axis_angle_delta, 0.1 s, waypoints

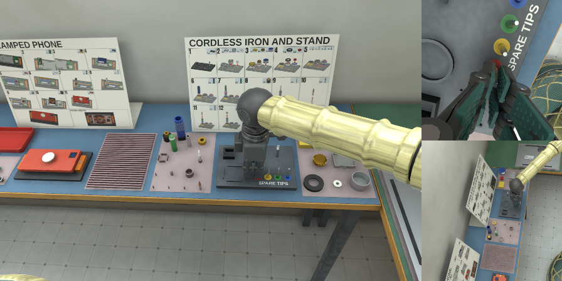R 657 -12 49, 0 1 -100, -89 -46 0, 6. Camera 181 -227 755, 54 39 -74, 52 -85 -7

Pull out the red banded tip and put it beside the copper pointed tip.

position: 0.0 0.0 0.9; rotation: -0.40 0.84 -0.36 0.3; gripper: 0.0
